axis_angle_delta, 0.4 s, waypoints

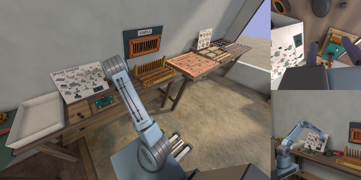R 698 -43 135, 26 15 -96, -88 -38 -29, 56. Base. Camera 9 141 686, 61 -38 -70, -53 -85 0

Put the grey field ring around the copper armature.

position: 4.8 -2.1 -1.0; rotation: 0.47 -0.09 -0.88 31.4
base: 0.0 -0.1 0.0
